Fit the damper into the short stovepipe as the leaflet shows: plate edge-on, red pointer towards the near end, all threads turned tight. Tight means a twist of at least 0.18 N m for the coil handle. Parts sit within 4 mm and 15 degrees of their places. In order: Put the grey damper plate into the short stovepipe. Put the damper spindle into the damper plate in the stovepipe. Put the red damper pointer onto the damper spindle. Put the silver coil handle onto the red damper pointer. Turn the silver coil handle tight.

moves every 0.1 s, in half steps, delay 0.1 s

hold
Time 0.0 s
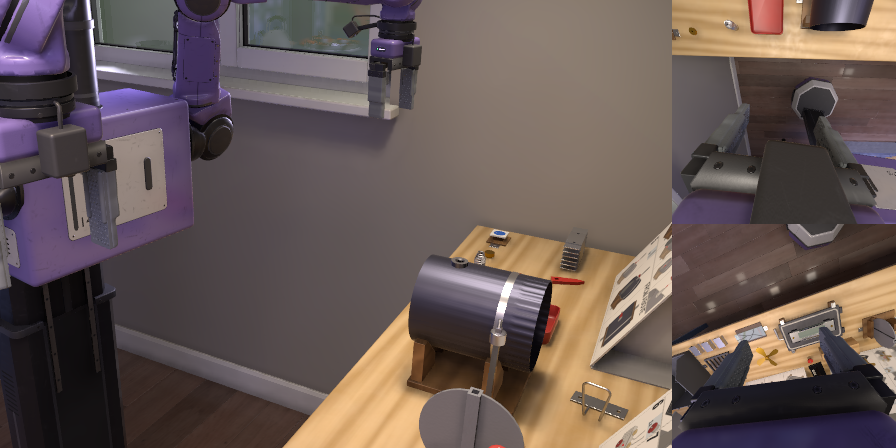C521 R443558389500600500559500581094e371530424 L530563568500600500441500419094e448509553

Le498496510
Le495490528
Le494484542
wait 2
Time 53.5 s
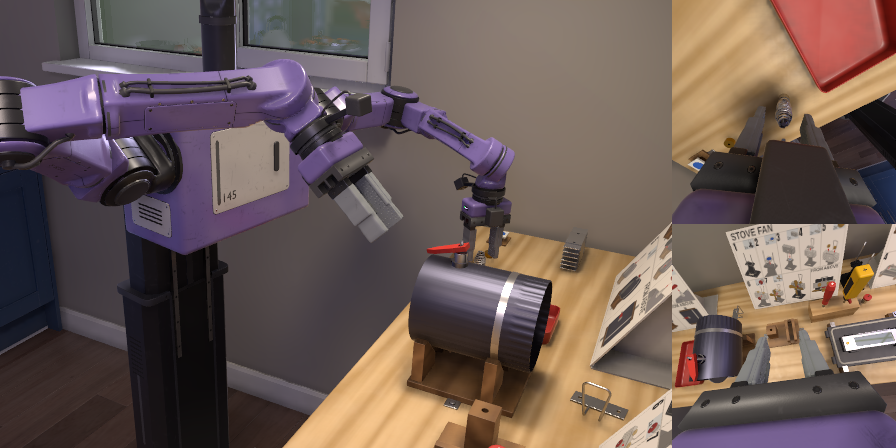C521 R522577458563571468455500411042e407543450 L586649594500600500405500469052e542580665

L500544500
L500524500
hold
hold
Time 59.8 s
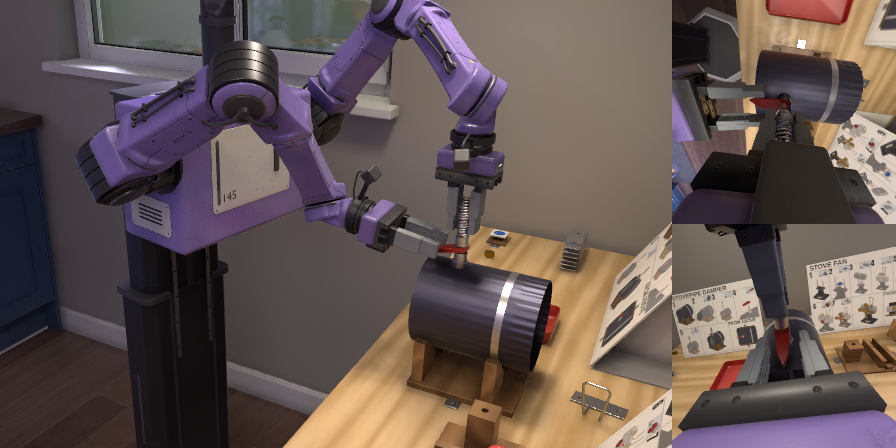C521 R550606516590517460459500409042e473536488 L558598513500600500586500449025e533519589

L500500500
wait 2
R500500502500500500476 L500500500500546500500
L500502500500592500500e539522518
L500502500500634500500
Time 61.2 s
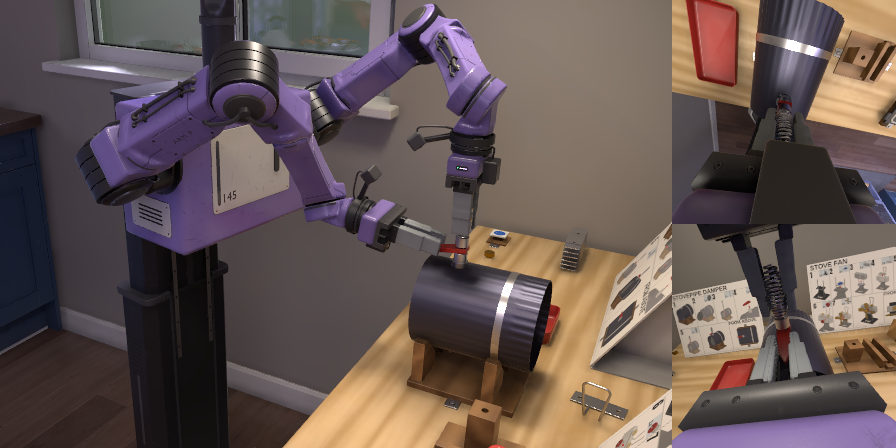C521 R550606516590517460459500409018e473536488 L558598513500600500450500414025e549531595

L500502500500664500500e542560506
L500502498500664500500
L500502498500664500500e535560500
L500502498500662500500
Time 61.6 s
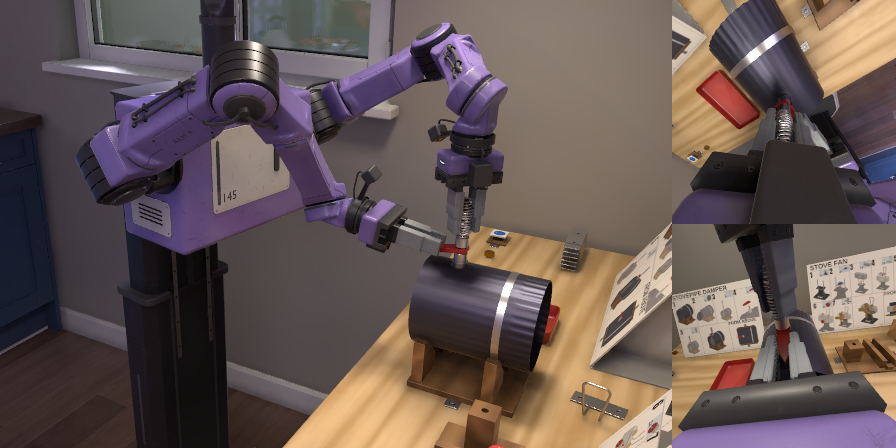C521 R550606516590517460459500409018e473536488 L558598513500600500401500489025e556541597

L498502498500662500500e529560497
L498502500500662500500
L498502500500662500500e523560494
L498502500500662500500
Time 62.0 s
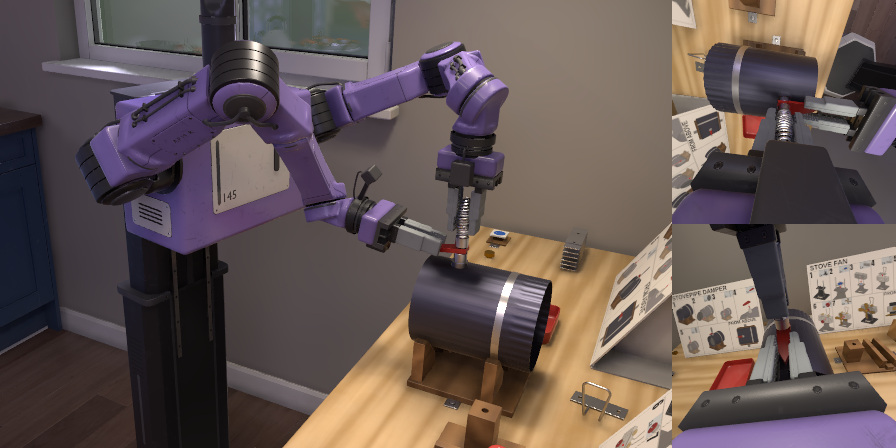C521 R550606516590517460459500409018e473536488 L558598513500600500425500566025e560549596

L500502500500664500500e518558491
L500502500500664500500
L500502500500664500500e514560489
L500502500500662500500
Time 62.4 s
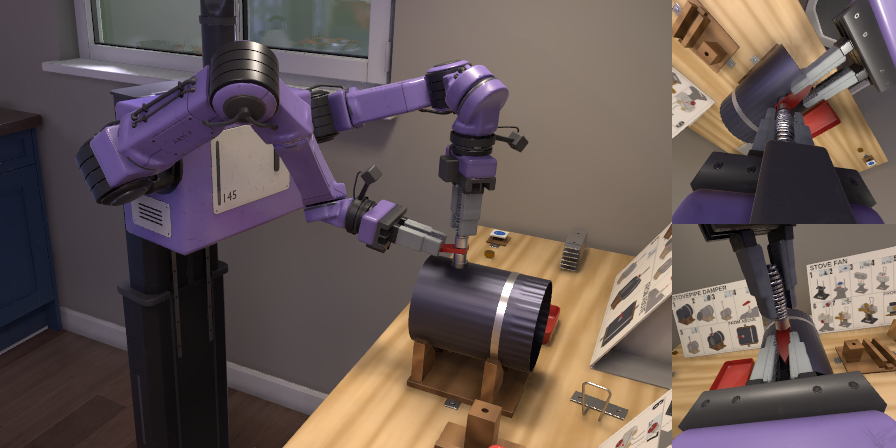C521 R550606516590517460459500409018e473536488 L558598513500600500488500599025e562556596

L498502500500662500500e510564488
L498502500500662500500
L498502500500656500500
L500502500500616500500
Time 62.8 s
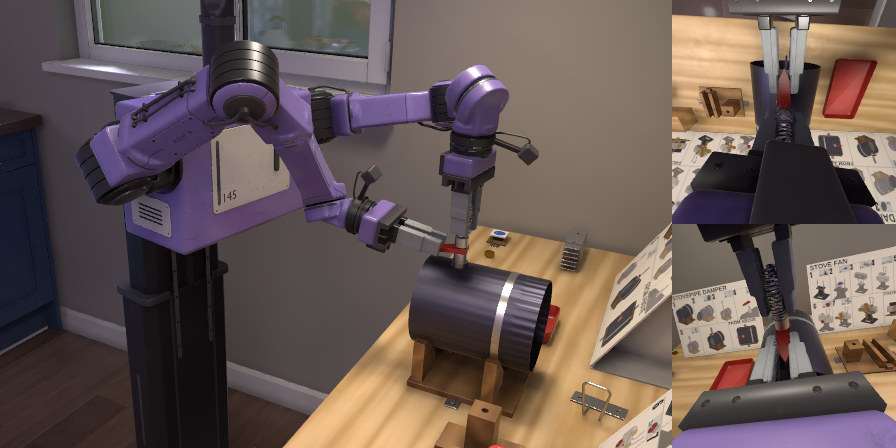C521 R550606516590517460459500409018e473536488 L558598513500600500565500576025e563564594

L500502500500572500500
hold
hold
hold
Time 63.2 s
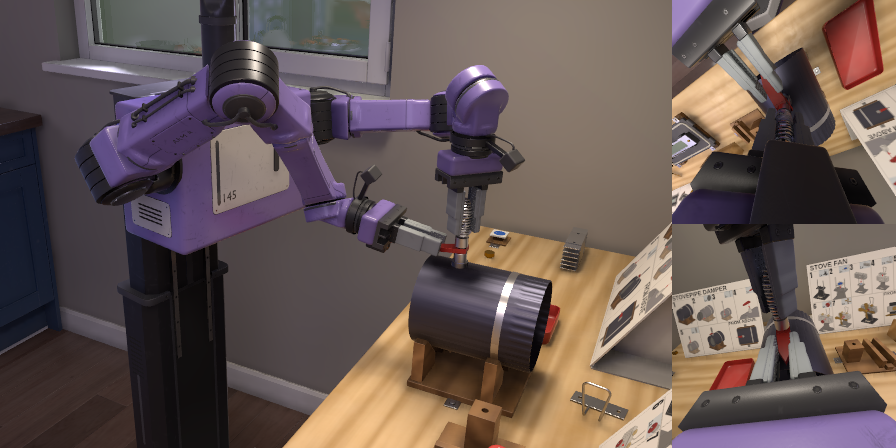C521 R550606516590517460459500409018e473536488 L558598513500600500594500535025e564568593

hold
hold
hold
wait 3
L500502500500498500510
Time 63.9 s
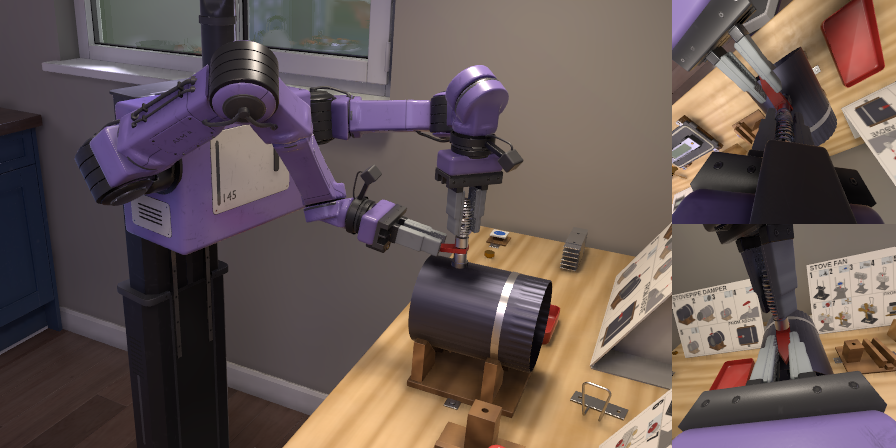C521 R550606516590517460459500409018e473536488 L558598513500600500594500533025e564569593

L500502500500498500509
hold
hold
R500500500 L498500500500476500500e500500500
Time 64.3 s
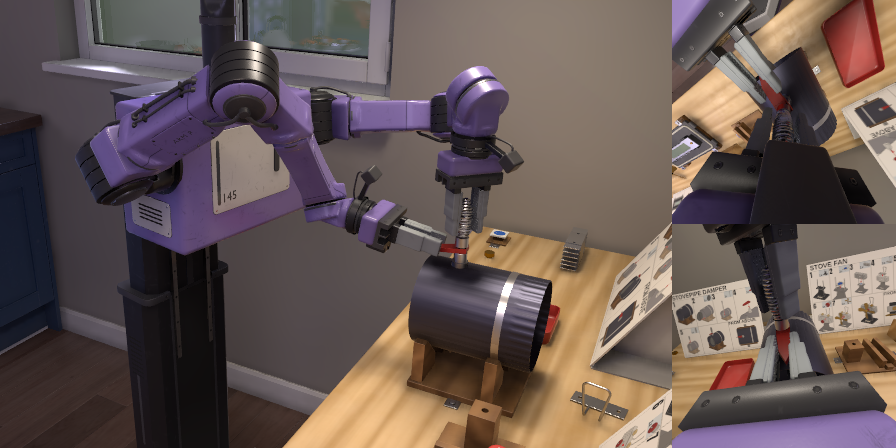C521 R550606516590517460459500409018e473536488 L558599513500600500594500534034e564569593

L498500500500432500500
L498500500500388500500
L500500500500358500500e495452513
L500500500500344500500
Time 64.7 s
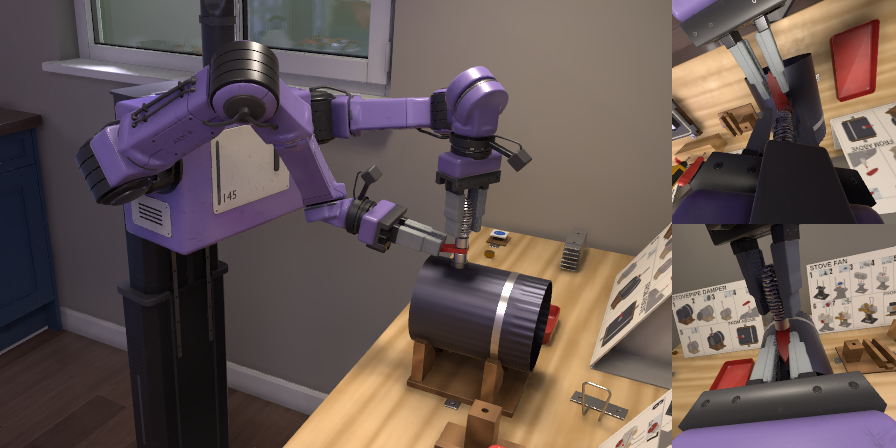C521 R550607516590517460459500409018e473536488 L557599513500600500578500563034e564567593

L500498500500340500500e491448513
L502498500500338500500
L500498500500338500500e488446510
L500500500500338500500
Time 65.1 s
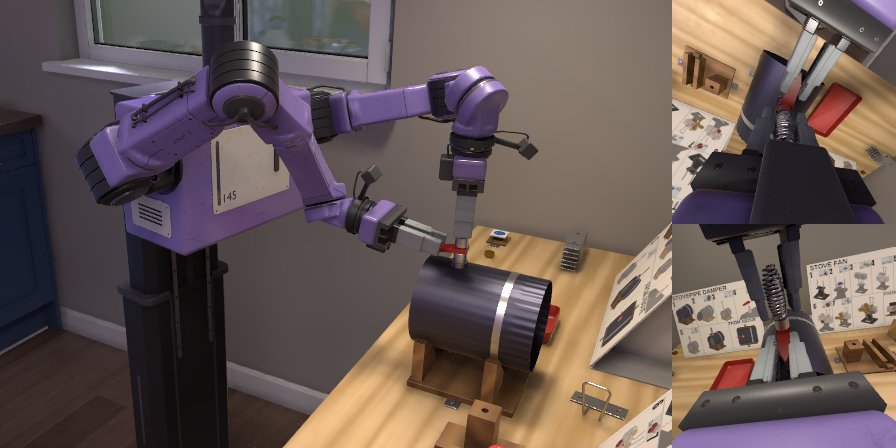C521 R550606516590517460459500409018e473536488 L558599513500600500508500600034e563559595

L500500500500338500500e484448507
L500500500500338500500
L500498500500336500500e480448506
L500498500500336500500
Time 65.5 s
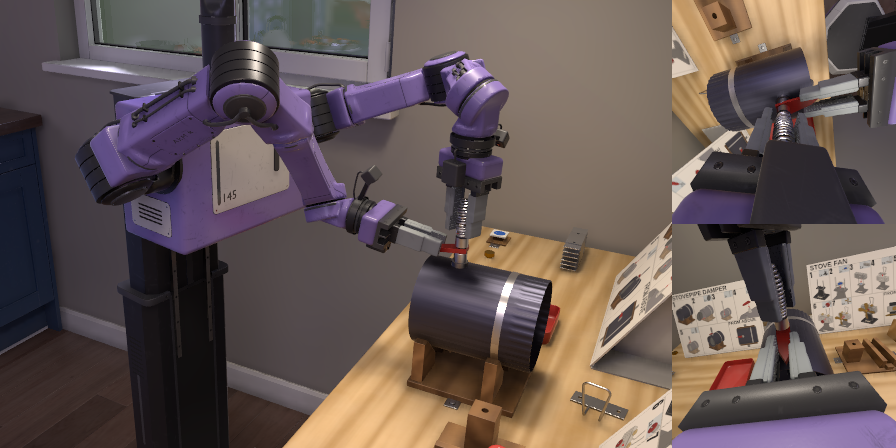C521 R550607516590517460459500409018e473536488 L558599513500600500432500573034e560551596

L500498500500338500500e475448501
L500500500500338500500
L500500500500338500500e470448498
L502498500500338500500
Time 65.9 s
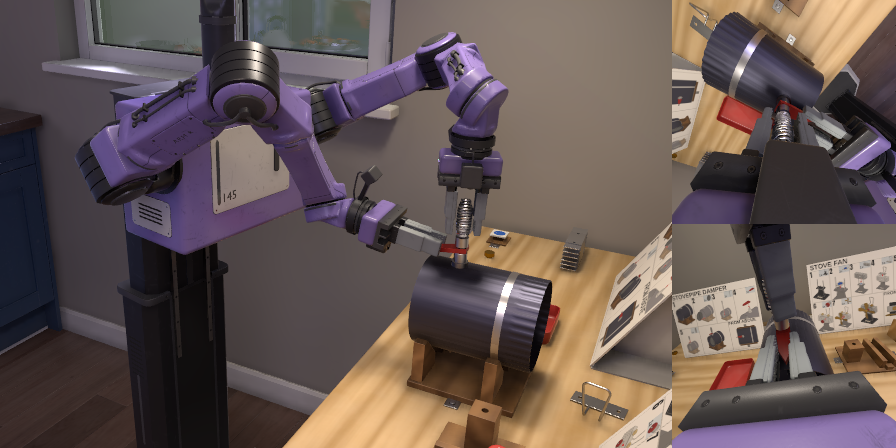C521 R550607516590517460459500409018e473536488 L557599513500600500401500488034e555540596

L500498500500338500500e464446495
L502498500500338500500
L500498500500338500500e457448490
L502500500500338500500
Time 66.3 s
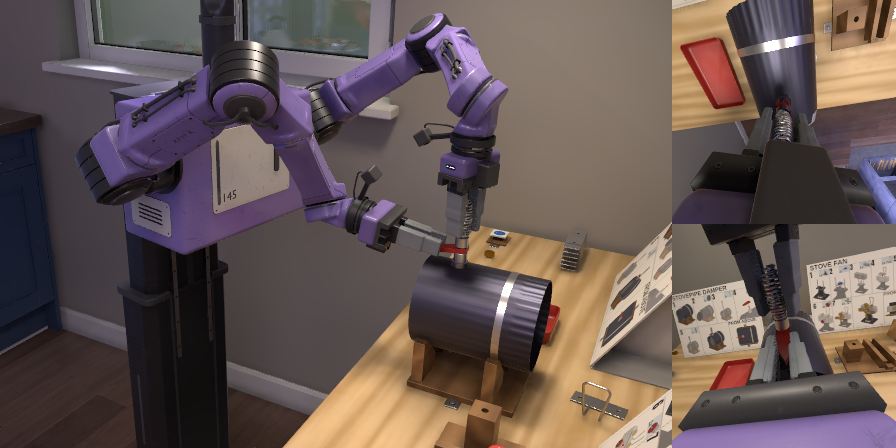C521 R550606516590517460459500409018e473536488 L557599513500600500433500425034e551534596

L500500500500338500500e450450484
L500500500500336498500
L500498500500336498500e445454479
L500498500500338500500
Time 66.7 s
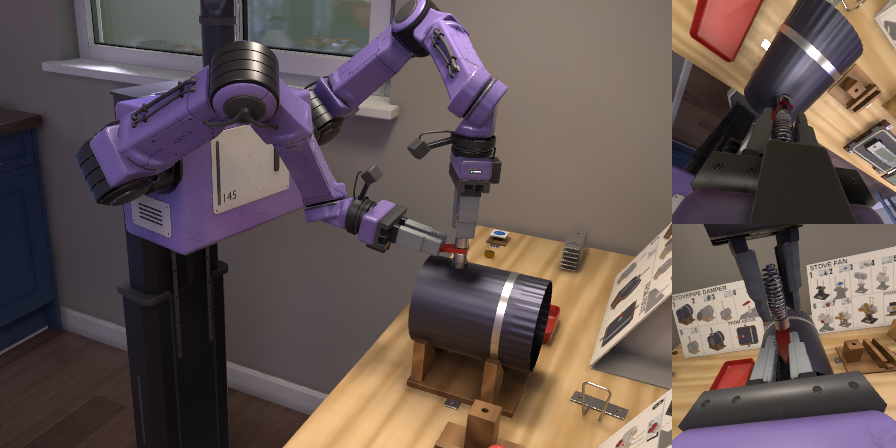C521 R550606516590517460459500409018e473536488 L557599513500600500510500401034e544526594

L502498500500338500500
L502498500498362500500e447466478
L502498500500406500500
hold
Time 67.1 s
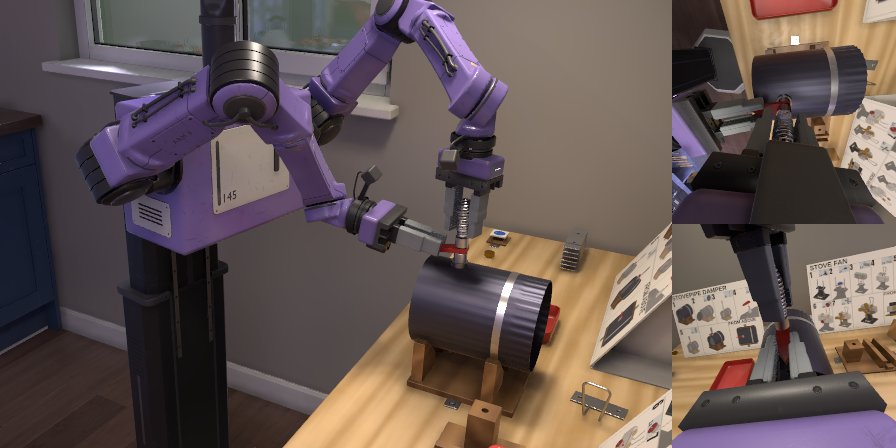C521 R550606516590517460459500409018e473536488 L558599513500600500581500442034e534519589

hold
L500500500500494500466
hold
hold
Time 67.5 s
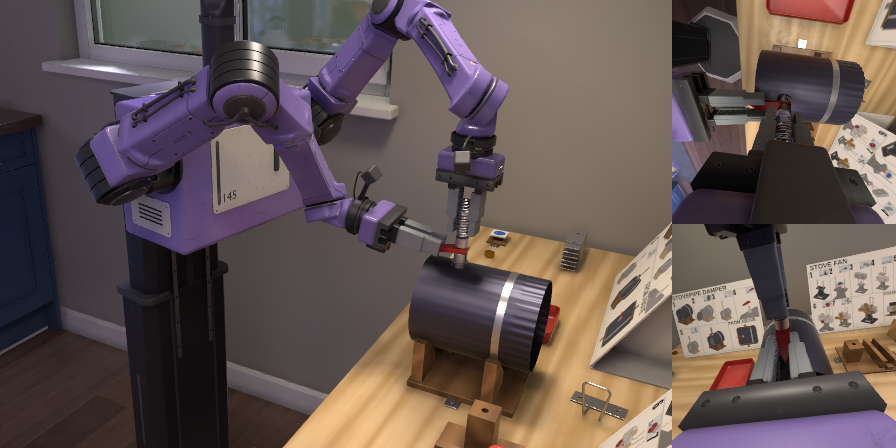C521 R550607516590517460459500409018e473536488 L558599513499600500586501449025e533519589

hold
L500500500500526500500
L500500500500570500500
L500500500500614500500e547528521
L500500500500642500500
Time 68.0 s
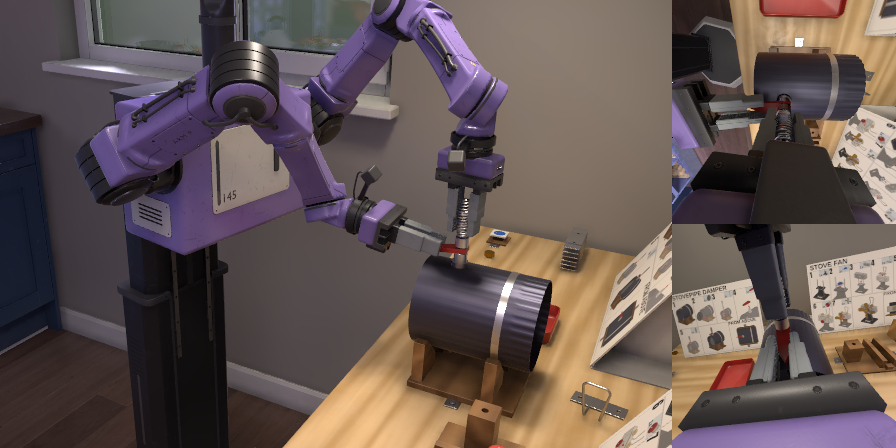C521 R550606516590517460459500409018e473536488 L558599513500600500577500436024e534519589

L500500500500654500500e562544528
L500500500500660500500
L500500500500662500500e559552523
L500500500500662500500
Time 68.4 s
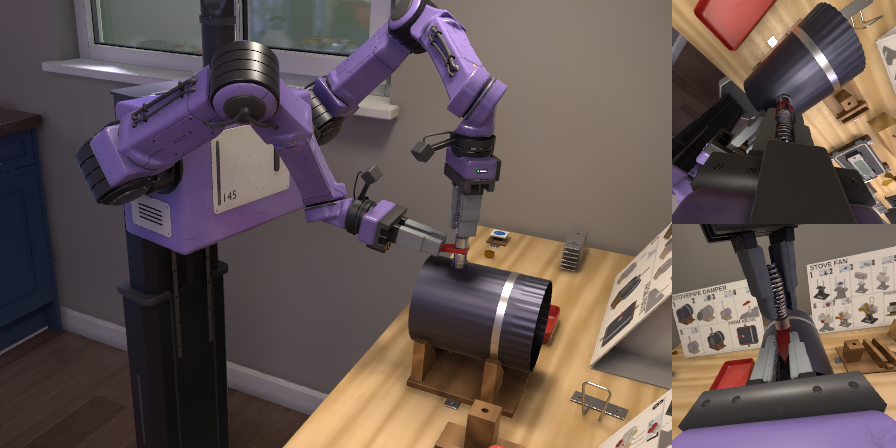C521 R550607516590517460459500409018e473536488 L558599513500600501499501400024e544526594

L500500500500662502500e554556518
L500500500500662502500
L500500500500662502500e546558513
L500500500500662502500
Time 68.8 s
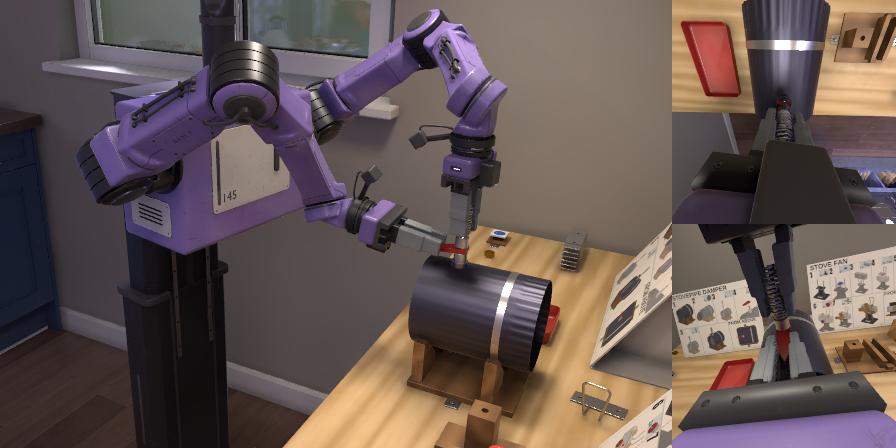C521 R551606516590517460459500409018e473536488 L558599513500600500425500434024e551534596

L500500500500662502500e539560508
L498500500500662502500
L498500500500662502500e532560502
L498500500500662500500
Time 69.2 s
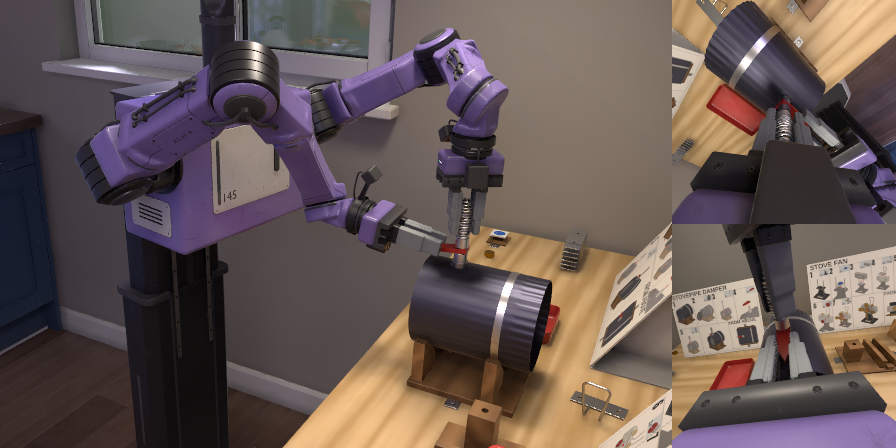C521 R551607516590517460459500409018e473536488 L558599513500600500400500500024e556541597

L498500500500662500500e527558499
L498502500500662500500
L498502500500662500500e521558496
L500502500500662502500
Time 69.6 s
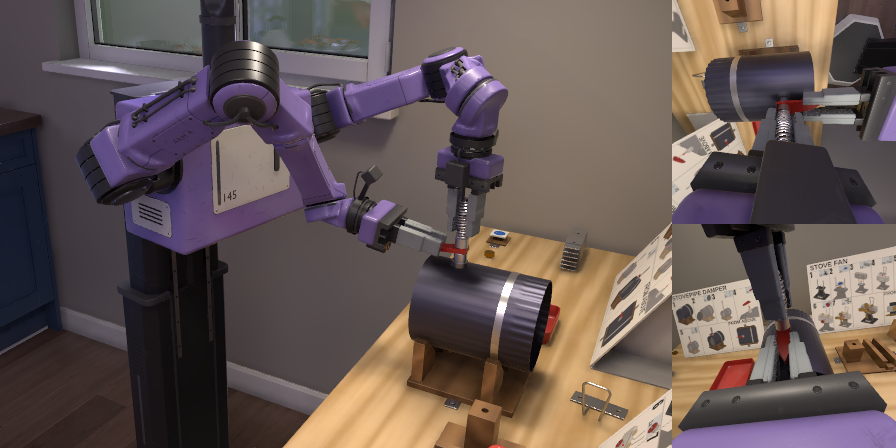C521 R550606516590517460459500409018e473536488 L558599513501600500432500574024e560549596

L500502500500662502500e518560493
L500502500500662502500
L498502500500662500500e513558486
L498502500500662500500
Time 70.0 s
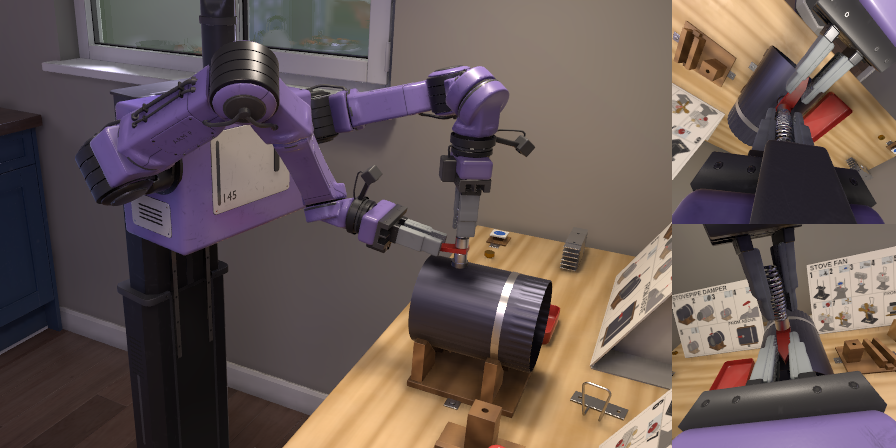C521 R550606516590517460459500409018e473536488 L558599513500600500519500598024e563559595

L498502500500664500500e509562487
L498502500500664500500
L498502500500638500500
L500502500500594500500
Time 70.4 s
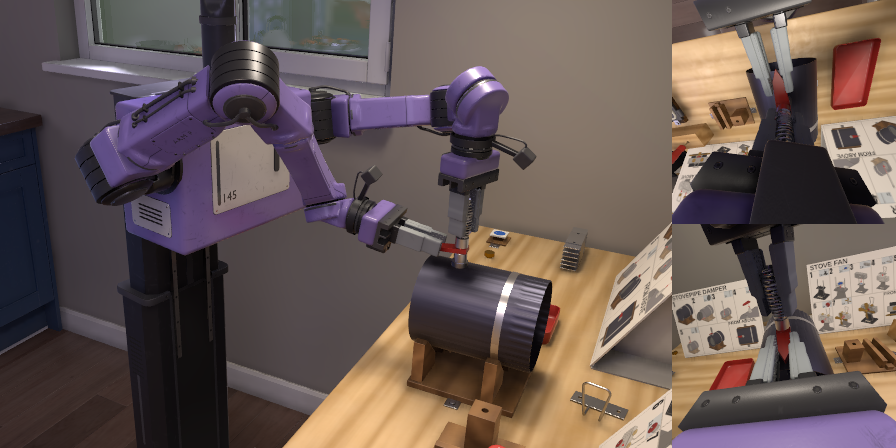C521 R550607516590517460459500409018e473536488 L558599513500600500579500561024e564565594

hold
hold
hold
hold
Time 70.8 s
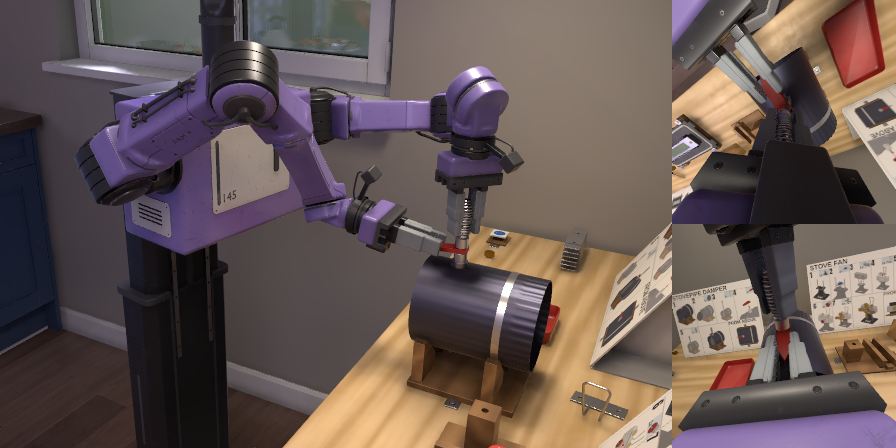C521 R550606516590517460459500409018e473536488 L558599513500600500594500534024e564569593

hold
L500502500500500500510
hold
hold
hold
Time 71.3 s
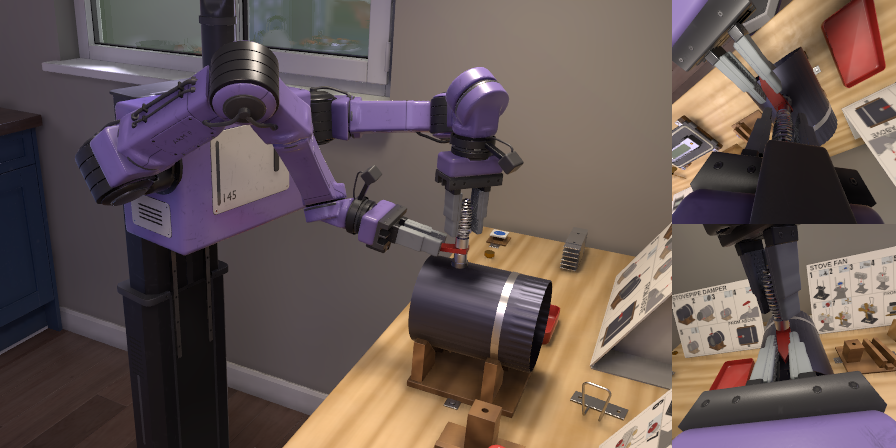C521 R550607516590517460459500409018e473536488 L558599513500600500594500534034e564569593

L498498500500474500500e500494502
L498498500500430500500
L498498500500386500500e498464512
L500500500500358500500
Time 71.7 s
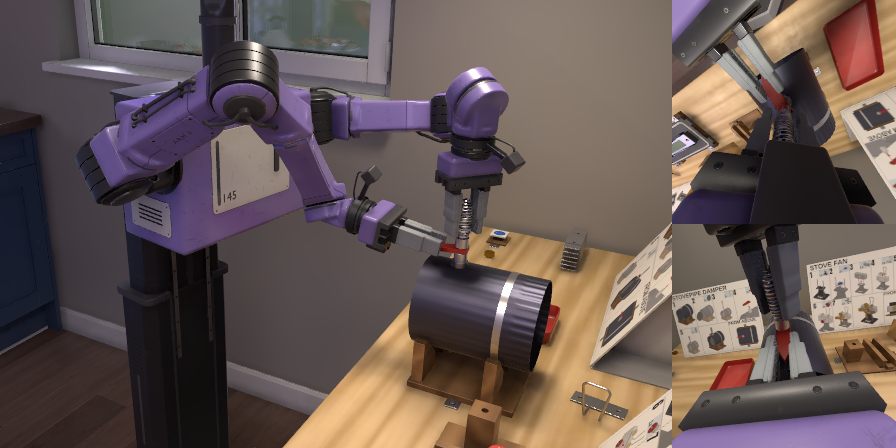C521 R550607516590517460459500409018e473536488 L558599513500600500591500542034e564568593

L500500500500344500500e494450511
L500500500500340500500
L500498500500338500500e490446510
L500498500500338500500
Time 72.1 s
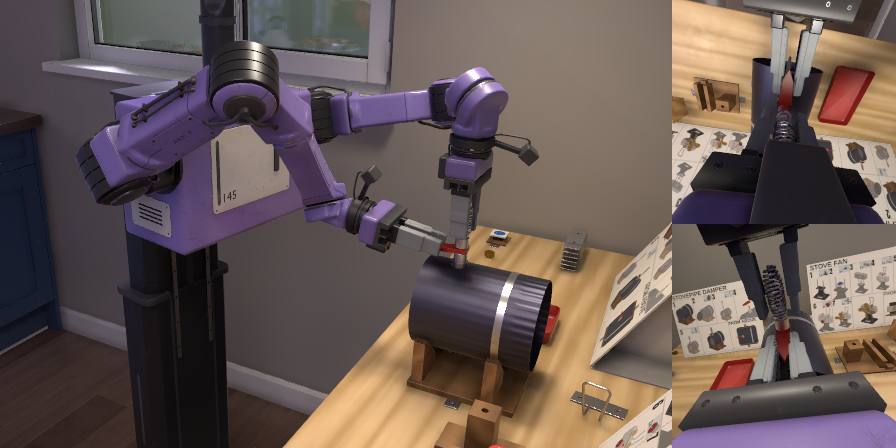C521 R550607516590517460459500409018e473536488 L558599513500600500528500596034e563559595

L500498500500338500500e486446510
L500500500500338500500
L500500500500338500500e482450507
L502500500500338500500
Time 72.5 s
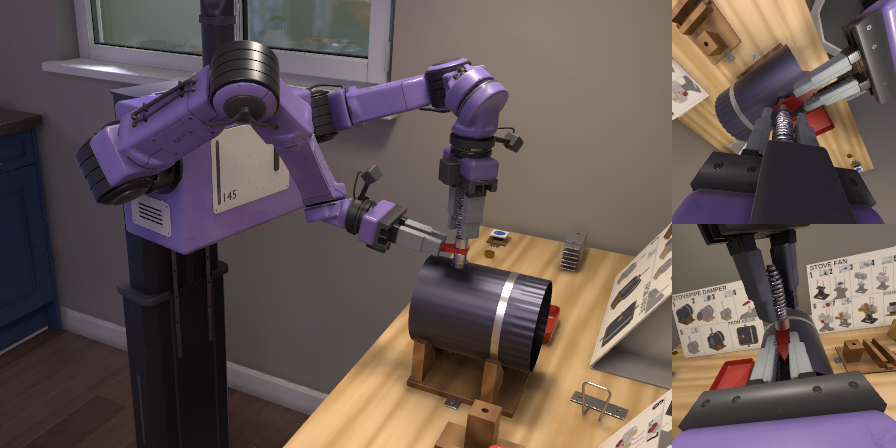C521 R550607516590517460459500409018e473536488 L557599513500600500448500585034e560551596

L500498500500338500500
L500498500500338500500e475446503
L500498500500338500500
L500498500500338500500e472450499
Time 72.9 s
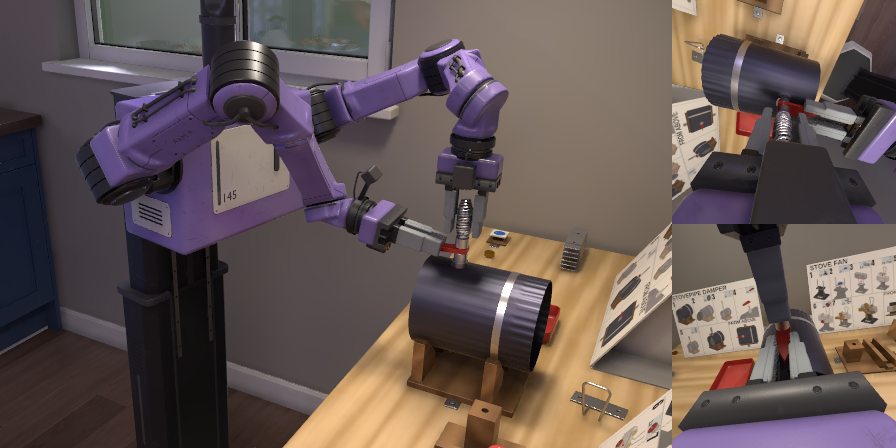C521 R550607516590517460459500409018e473536488 L558599513500600500404500530034e558544596

L502500500500338500500
L500500500500338500500e464448495
L500500500500336500500
L500498500500336500500e457448492
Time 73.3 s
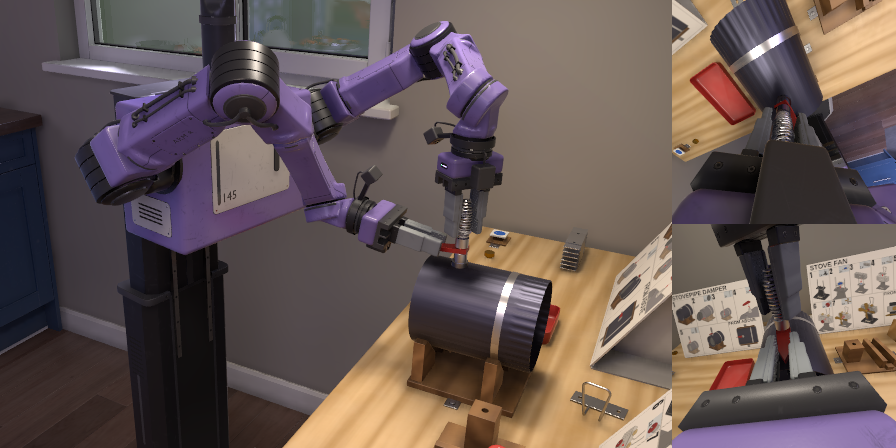C521 R550607516590517460459500409018e473536488 L558599513500600500414500450034e553536596

L500498500500338500500
L500498500500338500500e452450487
L502498500500338498500
L502498500500338498500e445452479
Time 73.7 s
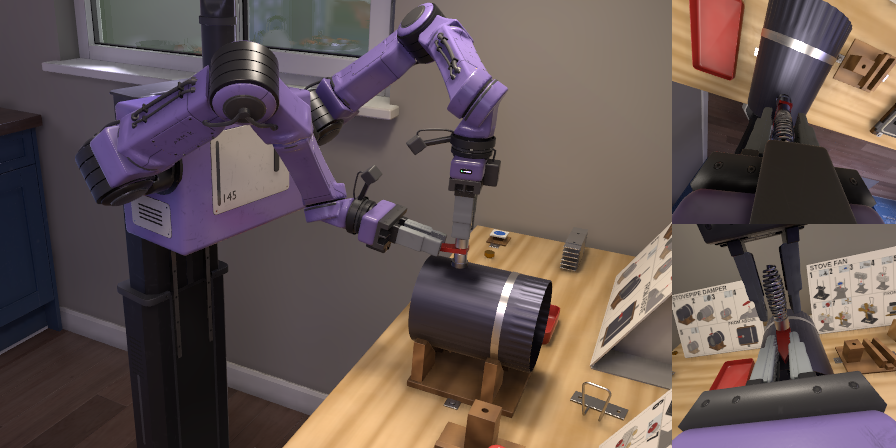C521 R550606516590517460459500409018e473536488 L557599513499600500490500401034e544527594

L502498500500338498500
L500498500500338500500e439458476
L500498500498362500500
L500498500498406500500
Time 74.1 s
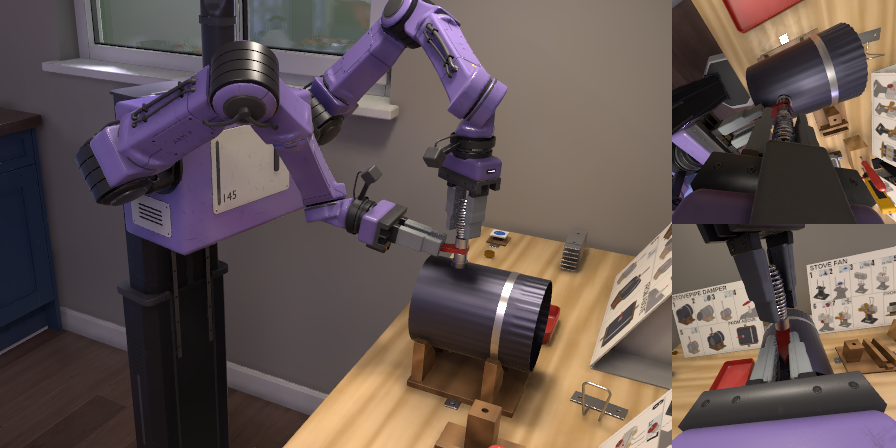C521 R550606516590517460459500409018e473536488 L558599513500600501558501419034e538521591

hold
hold
L502500500500494500466
hold
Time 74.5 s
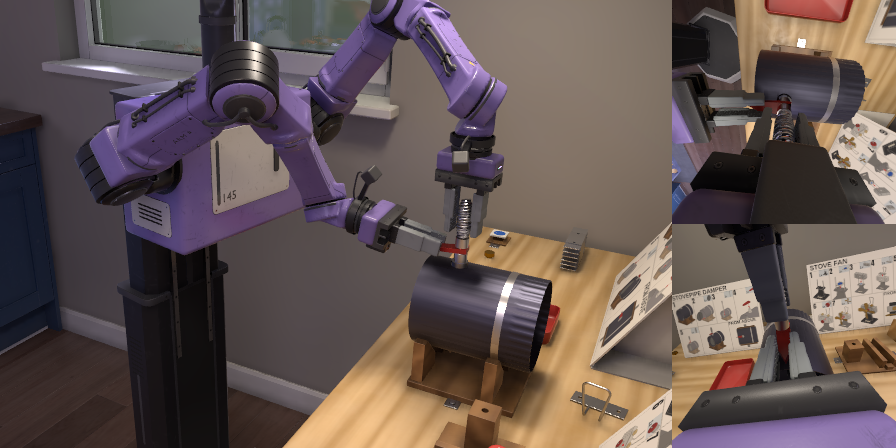C521 R550606516590517460459500409018e473536488 L558599513500600500586500448034e533519589

hold
hold
L500500500500526500500
L500502500500570500500e532518514
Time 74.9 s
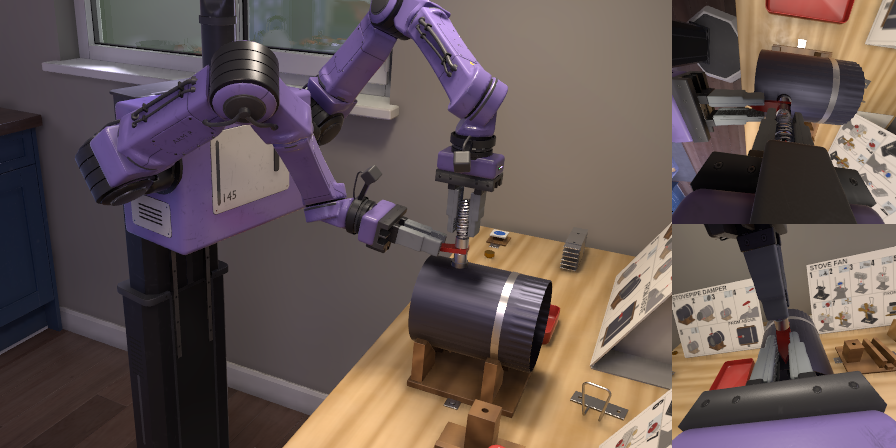C521 R550606516590517460459500409018e473536488 L558599513500600500586500449024e533519589

L500502500500614500500
L500502500500642500500e560540526
L500502500500654500500
L500502500500660500500e563550524
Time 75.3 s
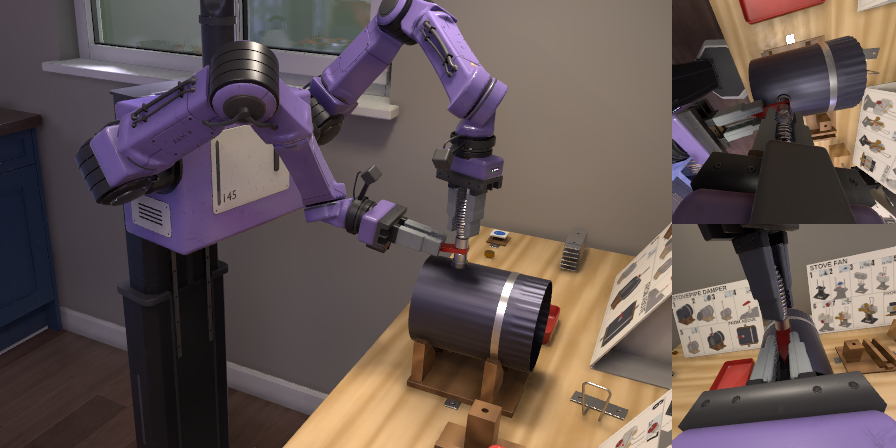C521 R550606516590517460459500409018e473536488 L558599513500600500557500417024e538521591

L500502500500662500500
L500502500500662500500e557556519
L500502500500662500500
L500502500500662500500e550558514
